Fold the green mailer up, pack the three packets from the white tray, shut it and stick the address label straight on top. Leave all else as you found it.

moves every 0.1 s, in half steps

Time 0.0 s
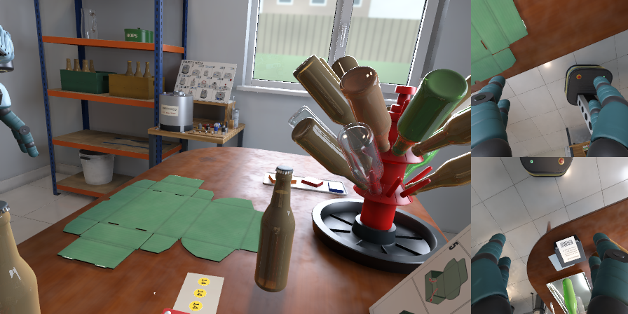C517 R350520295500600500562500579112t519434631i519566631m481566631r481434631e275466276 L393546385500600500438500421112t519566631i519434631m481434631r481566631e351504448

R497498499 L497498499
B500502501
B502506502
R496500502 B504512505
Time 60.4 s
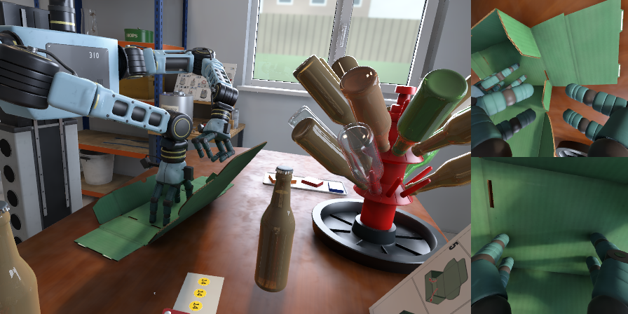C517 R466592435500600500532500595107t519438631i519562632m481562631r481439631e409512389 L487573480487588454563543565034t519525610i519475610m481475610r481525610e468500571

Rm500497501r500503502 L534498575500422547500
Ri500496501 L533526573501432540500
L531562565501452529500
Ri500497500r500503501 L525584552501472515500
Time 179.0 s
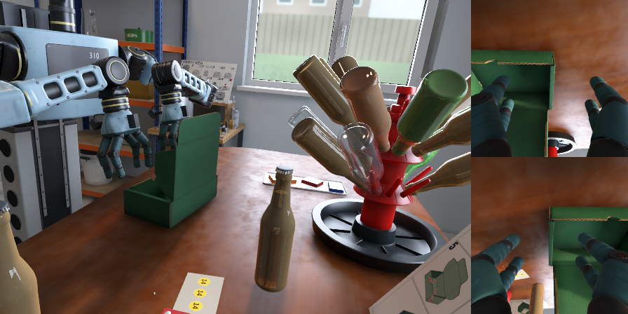C517 R441564429522597490542500591075t519454631i519545631m481546631r481454631e386527374 L463563478522597490542500591110t518563632i519437632m481437632r481563632e470530555

hold
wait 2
Rt500498501i500503501m500502501r500498501
Rt500492501i500509501m500508501r500492501
Rt500485501i500515501m500515501r500485501
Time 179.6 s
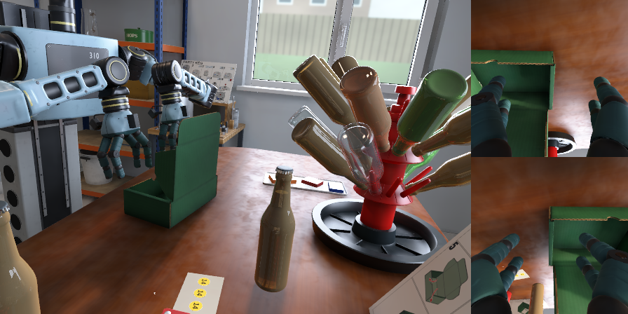C517 R441564429522597490542500591081t518451631i519548631m481548631r481452632e386527374 L463563478522597490542500591112t518567631i519434631m481434631r481566631e470530555

Rt500484500i500517500m500517500r500483500
Rt500487499i500513499m500514499r500487499
hold
Rr500497499
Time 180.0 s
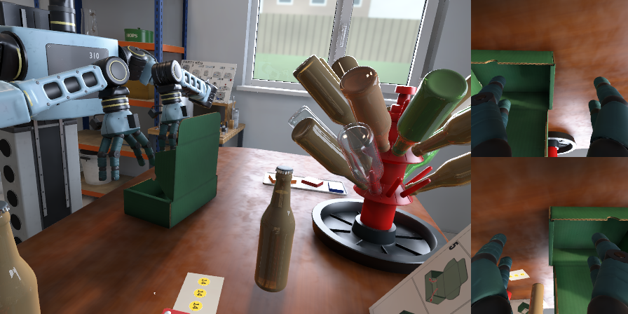C517 R441564429522597490542500591112t518435631i519564631m481564631r481436632e386527374 L463563478522597490542500591112t518567631i519434631m481434631r481566631e470530555

Rm500501500
Rt500503500i500496500m500496500r500503500 Lt500496500i500504500m500504500r500496500
R505510497t500513500i500488500m500488500r500512500 L505510497t500488500i500512500m500512500r500488500
R515522494500502500500i500488500m500488500 L516522496t500488500m500512500r500488500
R521534493t500512500i500488500m500489500r500511500 L526534493t500489500i500511500m500512500r500488500
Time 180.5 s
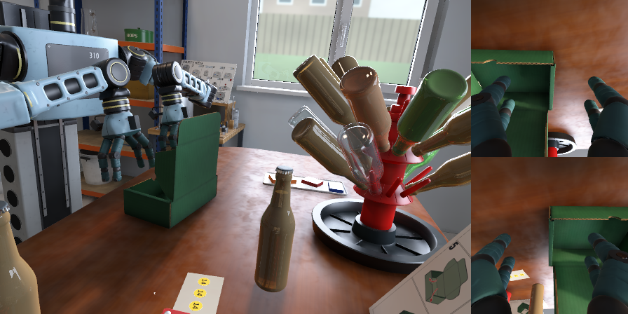C517 R442565429522597490542500591097t518444631i519556631m481557631r481443632e386527374 L464565478522597490542500591098t518557632i519443632m481443631r481557631e470530555

R526540493t500512500i500489500m500489500r500510500 L529540491499502498500t500489500i500511500m500511500r500489500
R524544494500502500500t500512500i500488500m500489500r500511500 L528542492t500489500i500511500m500512500r500489500
R521544493t500512500i500488500m500489500r500511500 L526544493t500489500i500511500m500512500r500489500
R520546494t500512500i500489500m500489500r500510500 L521544493t500490500i500511500m500511500r500489500
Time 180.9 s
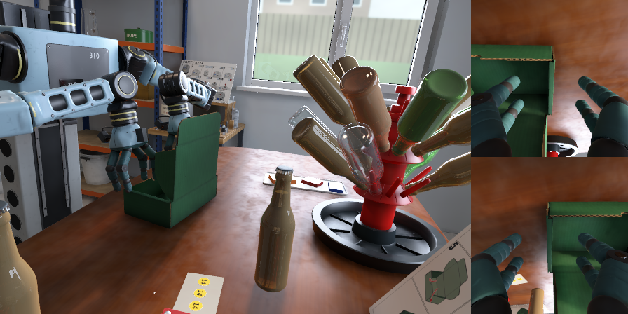C517 R446572427521597489543501590070t519457631i519544631m481545631r481455632e386530375 L469572477522597490543500590073t518544632i519455631m481456631r481545631e469532556

R515544494t500512500i500489500m500489500r500511500 L517546493t500489500i500511500m500511500r500489500
R512544496t500512500i500488500m500489500r500511500 L513544495t500489500i500511500m500512500r500489500
R509542495t500512500i500488500m500488500r500511500 L510542497t500489500i500511500m500512500r500488500
R507538496t500511500i500488500m500488500r500512500 L507538496t500488500i500512500m500512500r500488500
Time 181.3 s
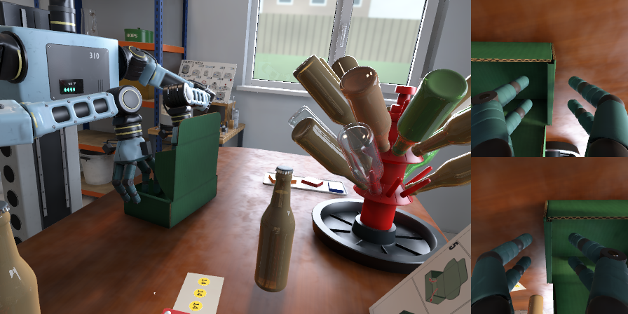C517 R448579427521597489543501590044t519472631i519531631m481533631r481466632e386533376 L472579476522597490543500590048t518531632i519466632m481468631r481533631e468534557

R505534497t500505500i500495500m500488500r500512500 L505534497t500494500i500512500m500507500r500488500
R504524498t500504500i500494500m500494500r500506500 L504524498t500494500i500506500m500506500r500494500
Ri500495500m500495500r500506500 Lt500496500i500506500m500505500r500495500
Rt500506499i500491498m500493498r500507498 Lt500492498i500509498m500510498r500492498
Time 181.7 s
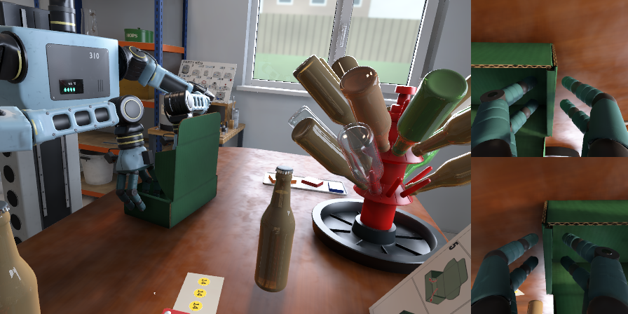C517 R449584426521597489543501590029t519478631i519523631m481524631r481476632e385534376 L473584475522597490543500590030t518523632i519476632m481477631r481523631e467536557

Rt500501500i500498500m500498500r500503500 Lt500498500i500503500m500502500r500498500
Rt500499500m500499500r500501500
Rr500499500 Lt500502500i500498500
Rt500505500i500495500m500495500r500505500 Lt500495500i500505500m500505500r500495500
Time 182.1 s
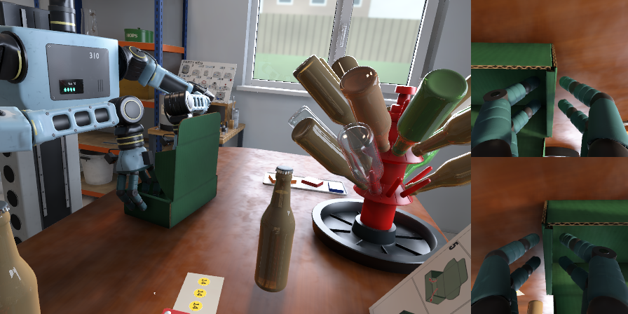C517 R449584426521597489543500590026t519479631i519521631m481521631r481479631e385534376 L473584475522597490543500590024t518520631i519480631m481480631r481521631e467536557

Rt500505500 Lm500505500
Rt500505500m500495500r500505500 Lm500506500
Rt500505500i500495500m500495500r500505500 Lt500495500i500505500m500505500r500495500
Rt500505500i500495500m500495500r500505500 Lt500495500i500505500m500505500r500495500
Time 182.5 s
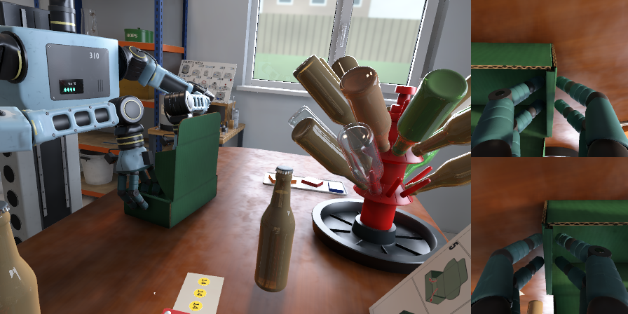C517 R449584426521597489543500590013t519486631i519515631m481515631r481485631e385534376 L473584475522597490543500590012t518514631i519486631m481486631r481514631e467536557

Rt500505500i500495500m500495500r500505500 Lt500495500i500505500m500505500r500495500
Rt500501500i500495500m500495500r500505500 Lt500499500i500505500m500505500r500495500
Ri500495500m500495500r500501500 Li500501500m500505500r500499500
Rt500502499i500498499m500498499r500502499 L497500499t500494498i500506497m500506497r500493497
R498500501t500508497i500492496m500492496r500510496 Lt500489496i500513494m500513494r500486494
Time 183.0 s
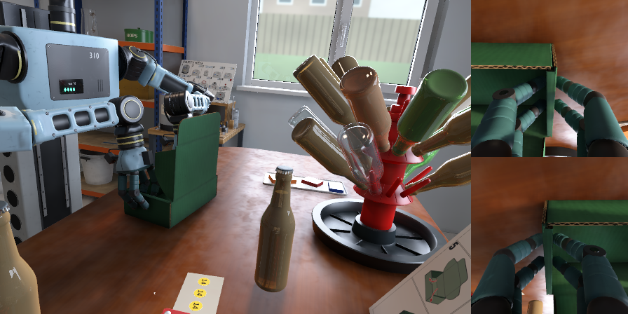C517 R449584426522597489543500590008t519487631i519511632m481511632r481487632e385534376 L473584475522597490543500590007t518512632i519489631m481489632r481512632e467536557

Rt500513495i500485493m500485493r500518492 Lt500485493i500519490m500519490r500480490
Rt500514494i500481491m500482491r500521490
Ri500482491
hold
hold
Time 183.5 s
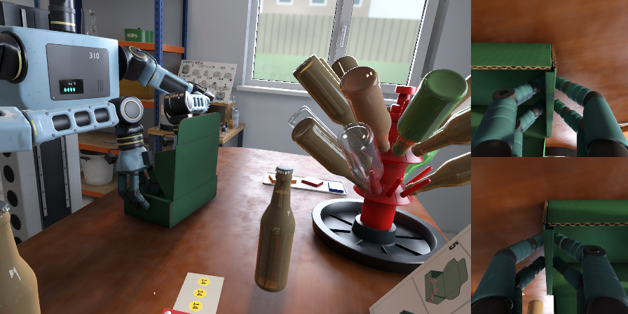C517 R449584426521597489543501590004t519489631i519510631m481510631r481489631e385534376 L473584475522597490543500590004t518510631i519490630m481490631r481510631e467536557

R498486501 L498486501
R498474501 L498474501
R498464501 L497464499
R498464501 L497464499500500500500
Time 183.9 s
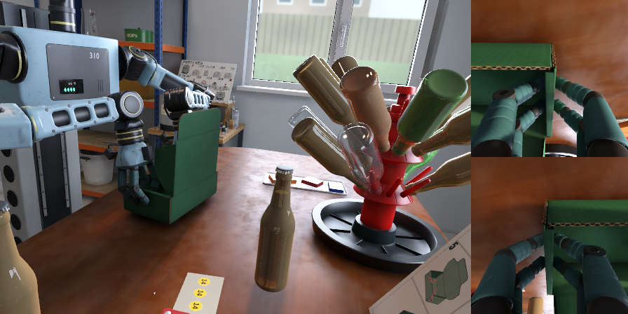C517 R449580426521597489543501590004t519490631i519510631m481510631r481489631e386533376 L473580475522597490543500590004t518510631i519490631m481490631r481510631e468535557

R498472501 L499472498
R499484503
hold
hold
hold
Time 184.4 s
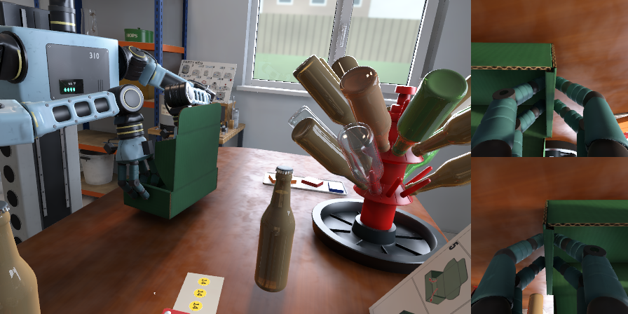C517 R449578426521597489543501590004t519490631i519510631m481510631r481489631e386532376 L473578475522597490543500590004t518510631i519490630m481490631r481510631e468534556

B500501499
B502507492
B505518478
L499500503 B509532461
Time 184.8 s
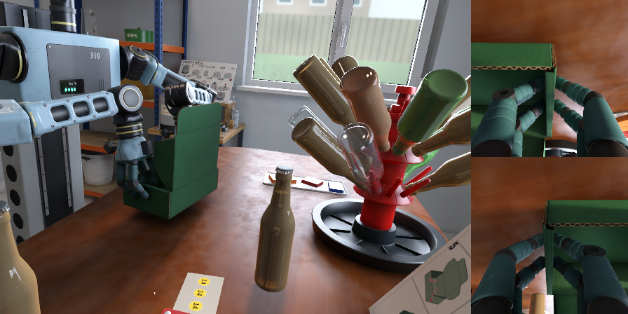C517 R449578425521597489545500589004t519489631i519510631m481510631r481489631e385532378 L474577474522597490546499589004t518510631i519490630m481490631r481510631e472534556

R504500507500500500500 B512544447
B515553437
B517558431
B519560428
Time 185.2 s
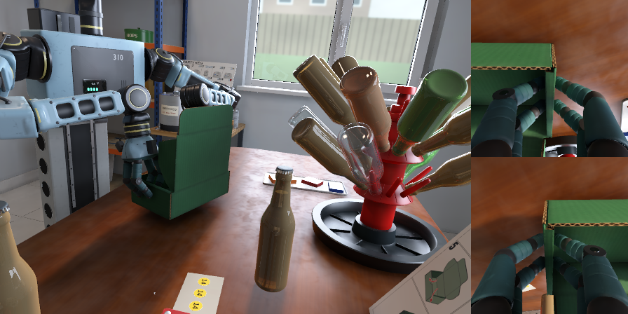C517 R452578428519597485560500580004t519489631i519510631m481510631r481489631e380532392 L485578472520597485560500580004t518510631i519490630m481490631r481510631e497534552

B518558429
B516553435
B514546444
B511536457
